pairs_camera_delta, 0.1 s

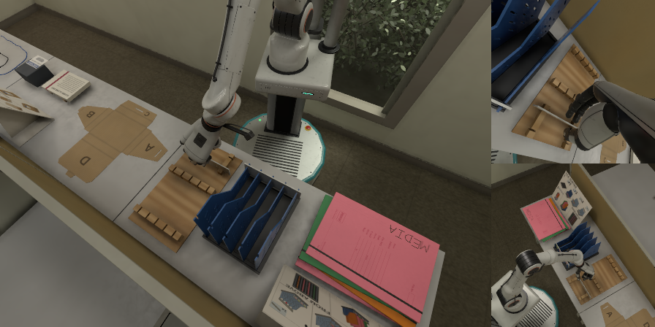R -133 -46 895, 1 1 100, -65 76 -1, 20, tips 21 45 177, 34 87 178, 9 87 178, -14 57 94, -30 55 84. Base. Camera 874, -5 -50 -86

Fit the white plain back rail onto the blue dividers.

position x=-10 y=-1 z=+11 rotation rx=+0.6 ry=-9.6 rz=+0.3 thumb thumb_x=+0 thumb_y=+0 thumb_z=+0 ring ring_x=+0 ring_y=+0 ring_z=+0 little little_x=+0 little_y=+0 little_z=+0 | base forward=+0 left=+0 turn_left=+0.0
